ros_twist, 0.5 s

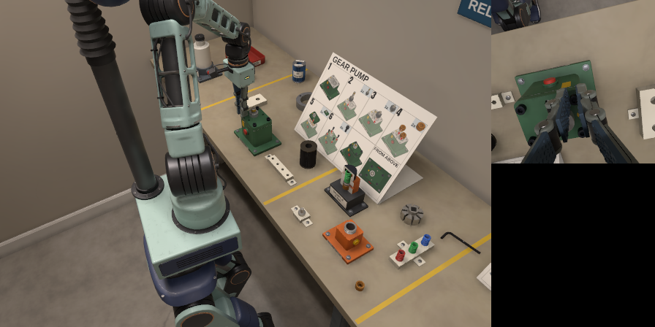R 290 383 982, -1 0 -100, -18 98 0, 11. Base. Camera -48 -648 1805, 22 67 -71, 93 -37 -6

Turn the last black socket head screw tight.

twist: {linear: {x: 0.006, y: 0.013, z: 0.000}, angular: {x: -0.01, y: -0.01, z: -2.21}}
gripper: {position: 0.000}
cmd_vel: {linear: {x: 0.000, y: 0.000}, angular: {z: 0.000}}
